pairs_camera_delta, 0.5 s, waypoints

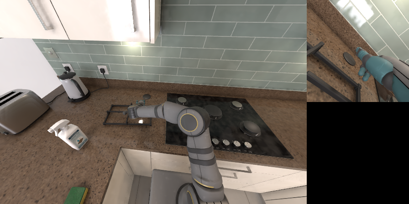R -84 49 762, 6 48 87, 18 -87 46, 0, tips 54 80 67, 19 62 86, 4 65 91. Base. Head 6 43. Camera 620, 0 -73 -68

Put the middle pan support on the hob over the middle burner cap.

position x=-143 y=+10 z=+2 rotation rx=+7.6 ry=-5.3 rz=-6.0 thumb thumb_x=+0 thumb_y=+0 thumb_z=+0 index index_x=+0 index_y=+0 index_z=+0 middle middle_x=+0 middle_y=+0 middle_z=+0 | base forward=+0 left=+0 turn_left=+0.0
